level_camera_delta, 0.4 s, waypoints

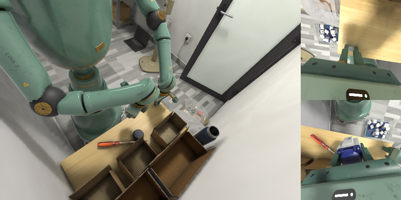R 27 568 310, -15 98 15, 42 -7 91, 51. L 179 691 445, 0 100 0, -77 0 -64, 16. Base. Camera 1461, 16 82 55, 98 -20 0

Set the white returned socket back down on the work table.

R507525500489439479490 L500503500500500500484 B500500500
